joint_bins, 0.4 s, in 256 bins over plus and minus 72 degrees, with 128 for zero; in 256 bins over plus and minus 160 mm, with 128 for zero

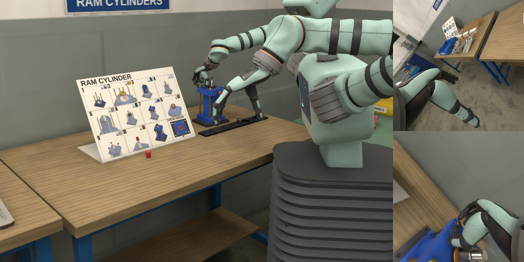R joints 122 106 -121 114 -136 74 -122, 479 -483 155, 0 0 -100, 76 -65 0, 11, tips 15 23 91, 15 56 91, 6 37 60. L joints 74 147 -50 131 129 -69 57, 328 436 309, 0 0 -100, -94 -35 0, 81, tips 13 10 103, 18 -89 104, 3 -90 105. Torso joints 202. Base. Camera 346 1295 576, 8 -94 -33, -100 -9 1

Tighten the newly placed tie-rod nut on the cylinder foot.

127 131 129 128 133 119 118 36 128 128 128 128 128 128 128 128 128 128 128 128 128 128 128 128 255 128 128 128 128 128 128 128 128 128 128 128 128 128
